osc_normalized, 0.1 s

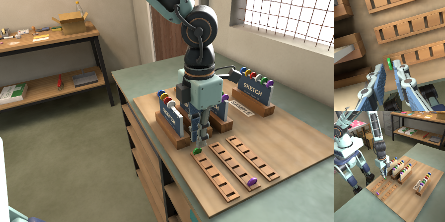R 507 -60 75, 1 0 -100, -20 -98 0, 17. Base. Camera 212 -377 457, 45 70 -56, 81 -58 -7

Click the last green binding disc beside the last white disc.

[-0.002, -0.004, -0.012, 0.000, 0.000, 0.000, 0.75, 0.000, 0.000, 0.000]
